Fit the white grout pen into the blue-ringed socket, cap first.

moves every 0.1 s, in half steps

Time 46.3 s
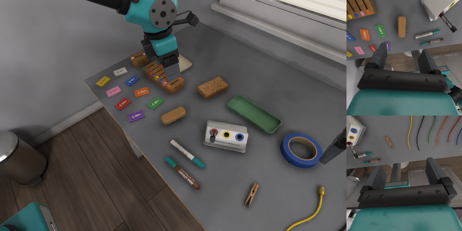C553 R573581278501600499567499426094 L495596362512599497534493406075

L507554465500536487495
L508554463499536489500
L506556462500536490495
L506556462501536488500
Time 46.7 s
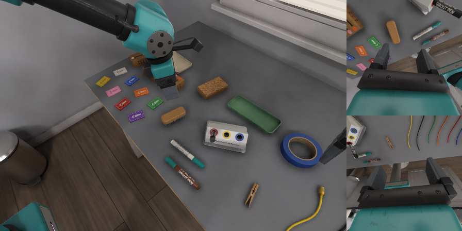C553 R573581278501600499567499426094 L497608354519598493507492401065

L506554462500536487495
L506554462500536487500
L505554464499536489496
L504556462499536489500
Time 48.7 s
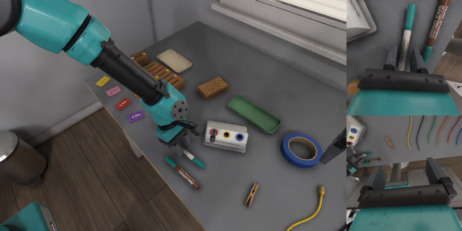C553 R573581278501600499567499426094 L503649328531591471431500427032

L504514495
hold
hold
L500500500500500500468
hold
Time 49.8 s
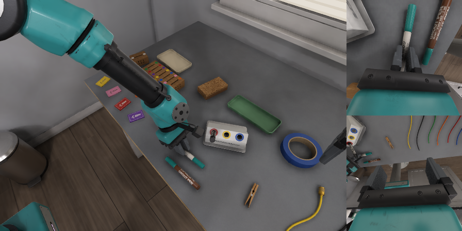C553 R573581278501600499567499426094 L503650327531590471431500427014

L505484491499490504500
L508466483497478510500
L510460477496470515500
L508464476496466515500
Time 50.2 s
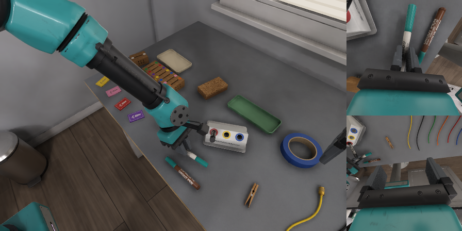C553 R573581278501600499567499426094 L504645324529592473443494418014

L508468473496466515500
L508470470495466516500
L510472470495464516500
L512474469496464515500
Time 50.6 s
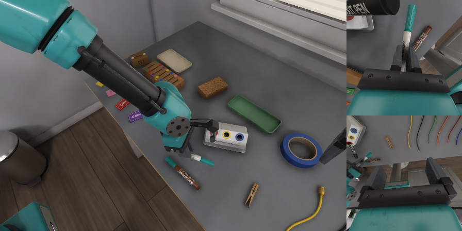C553 R573581278501600499567499426094 L506638318524594477467486407014

L512476469495466516500
L514476468495466516500
L518476471496466515500
L520476470496464515500
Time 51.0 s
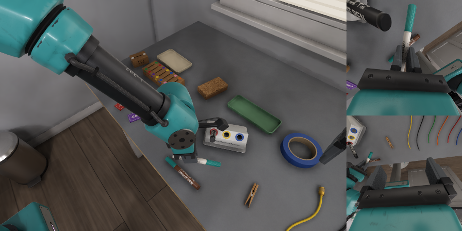C553 R573581278501600499567499426094 L509633311518596480494481402014

L525478474495464516500
L530478478495466516500
L531478479495466516500
L532480484495466514500
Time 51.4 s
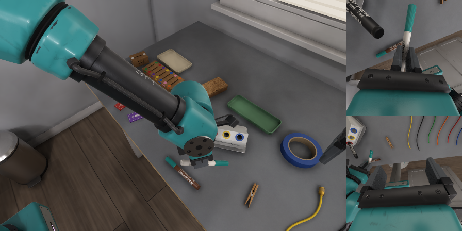C553 R573581278501600499567499426094 L515628306512597481522479405014

L535482487495464514500
L536482492495464516500
L539482495495466516500
L540482498495466516500
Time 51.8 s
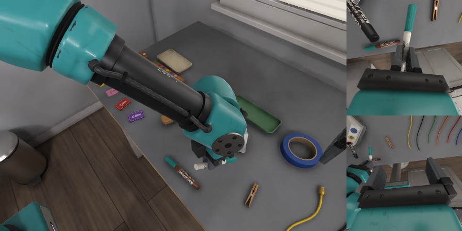C553 R573581278501600499567499426094 L523624304505598480549480415014

L539484502496466515500
L539486505496466515500
L538488506496466515500
L540488508495464516500
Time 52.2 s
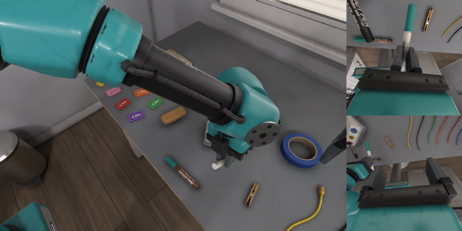C553 R573581278501600499567499426094 L532620305500597477571484432014

L540488511495466516500
L540490513496466515500
L538490516496466515500
L537494518496464515500
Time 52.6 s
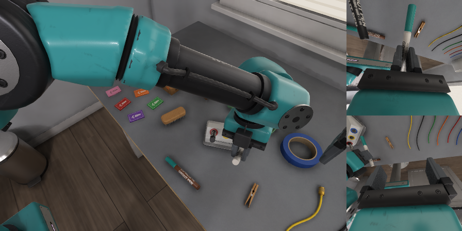C553 R573581278501600499567499426094 L540618308494596473588492453014

L534500521495464516500
L530504523495468514500
L519506517497480508500
L509508512
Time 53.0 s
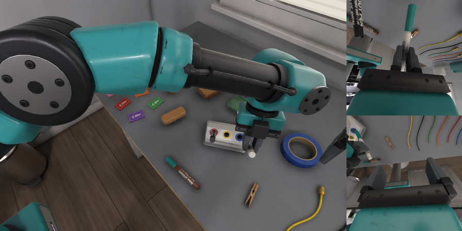C553 R573581278501600499567499426094 L546618312492595469597500474014

hold
hold
hold
L497500500
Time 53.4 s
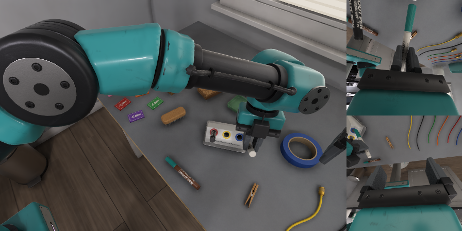C553 R573581278501600499567499426094 L547619313492595469597500474014

L495502504
L492504504
L492504504
L492504504
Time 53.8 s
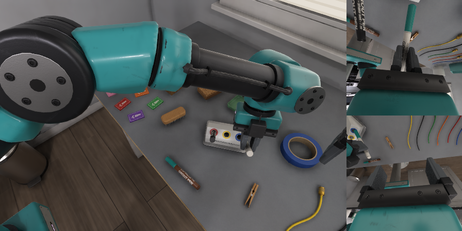C553 R573581278501600499567499426094 L545620313492595469597500474014

L491506505
L491506505
L492506507
L497506508
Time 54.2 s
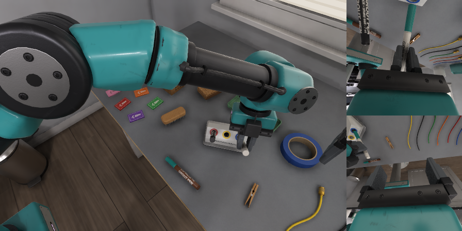C553 R573581278501600499567499426094 L543621315492595469597500474014

L500506507
L500506507
L501506508
L502508507
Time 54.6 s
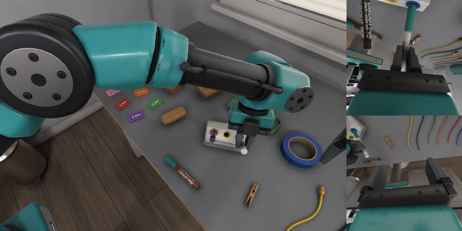C553 R573581278501600499567499426094 L543622316492595469597500474014

L502508507
L501506506
hold
L500500500502500501500
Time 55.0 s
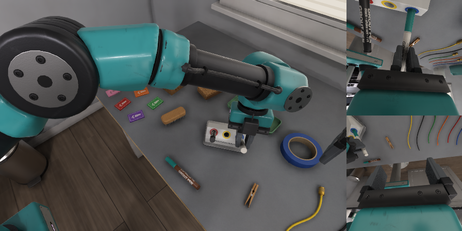C553 R573581278501600499567499426094 L544624317492595469597500474014

hold
hold
L503508510
L505518516
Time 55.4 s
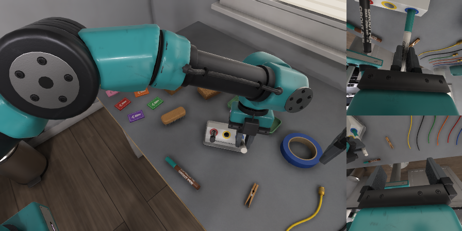C553 R573581278501600499567499426094 L544624318491595469597500474014

L506522522
L507522523
L507522523
L504520521
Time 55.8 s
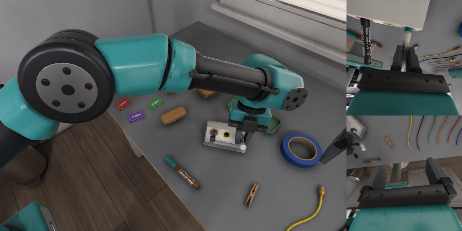C553 R573581278501600499567499426094 L545629323491595469597501474014

L503514515501500498500
L503512512
L502506507
hold
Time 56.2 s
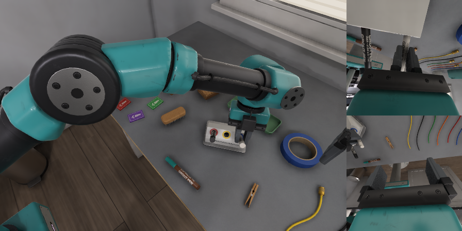C553 R573581278501600499567499426094 L546631325491595469597500474014

hold
L500500500500500500500
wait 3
L500500500500500500518
hold
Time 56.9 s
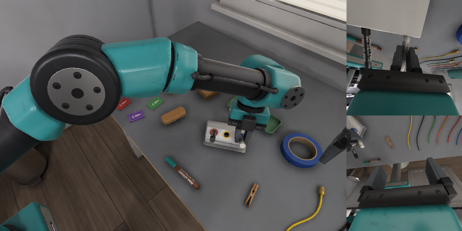C553 R573581278501600499567499426094 L546631325491595469597500474019

hold
hold
L500494503
L502482507501500498500
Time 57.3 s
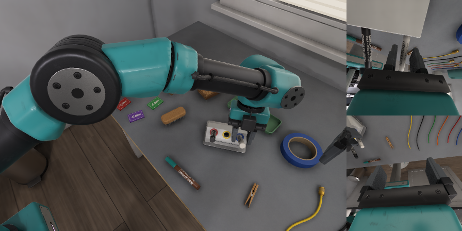C553 R573581278501600499567499426094 L546631325491595469597500474032

L503460510
L501436511
L501418508
L500408497
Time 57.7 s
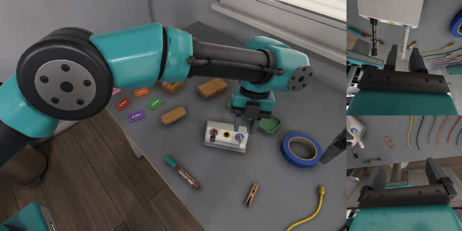C553 R573581278501600499567499426094 L546618327492595469597500474032

L497410490
L497432488
L496456489
L499478492
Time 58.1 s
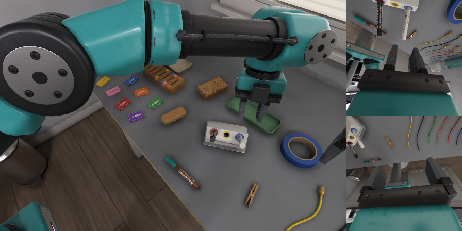C553 R573581278501600499567499426094 L546603325492595469597500474032

hold
L500502500
hold
hold
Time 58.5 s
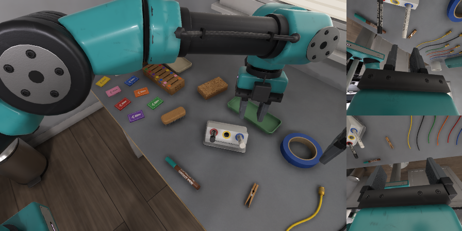C553 R573581278501600499567499426094 L546602325492595469597500474032

hold
hold
hold
hold
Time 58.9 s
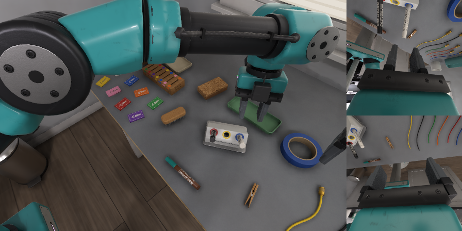C553 R573581278501600499567499426094 L546602325492595469597500474032

hold
hold
